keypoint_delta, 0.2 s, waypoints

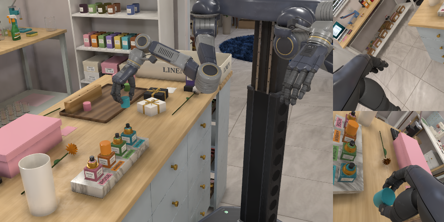R -187 562 1405, -2 100 -1, -81 -2 -59, 29, tips 15 24 124, 24 68 125, 5 69 125, -10 43 56, -22 42 51. L 350 387 971, 0 100 0, 75 0 66, 96, tips 15 12 123, 21 -106 124, 4 -106 125, -13 -107 122, -28 -104 102. Base. Camera 737, -1 40 91, 100 3 0

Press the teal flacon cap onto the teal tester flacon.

R509500437488500491513501507t504534487i497481494m500482493r500500500l501499501 L500500500 B500500500
